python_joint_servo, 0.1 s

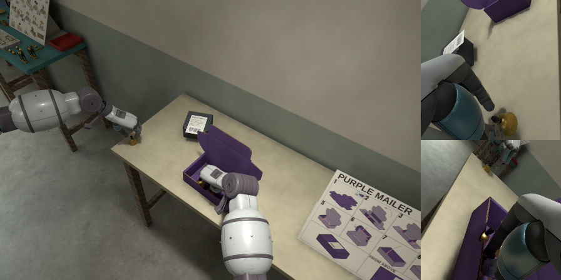R joints 55 26 -46 92 69 -58 -50, 715 23 844, 23 15 -96, 10 98 17, 0, tips 21 43 153, 25 71 155, 9 56 78. L joints 42 66 -35 95 82 -47 -42, 677 463 853, 16 13 -98, -64 77 0, 13, tips 21 -34 154, 23 -81 155, 9 -54 93. Torso joints 513. Base. Camera 224 -346 1809, 52 41 -75, 64 -76 3
right.servo_j([0.967, 0.462, -0.807, 1.599, 1.204, -1.017, -0.880])
right.gripper.move(0.000)
right.move_thumb(0.021, 0.043, 0.153)
right.move_index(0.025, 0.071, 0.155)
right.move_middle(0.009, 0.056, 0.078)
left.servo_j([0.733, 1.148, -0.604, 1.653, 1.425, -0.822, -0.740])
left.gripper.move(0.013)
left.move_thumb(0.021, -0.034, 0.154)
left.move_index(0.023, -0.081, 0.155)
left.move_middle(0.009, -0.054, 0.093)
torso.move(0.513)
base.move(0.000, 0.000, 0.000)

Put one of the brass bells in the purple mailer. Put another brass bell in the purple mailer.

right.servo_j([0.975, 0.466, -0.804, 1.615, 1.204, -1.028, -0.865])
right.gripper.move(0.001)
right.move_thumb(0.021, 0.042, 0.153)
right.move_index(0.024, 0.070, 0.154)
left.servo_j([0.721, 1.136, -0.608, 1.638, 1.416, -0.804, -0.753])
left.gripper.move(0.006)
left.move_thumb(0.021, -0.039, 0.154)
left.move_index(0.024, -0.075, 0.155)
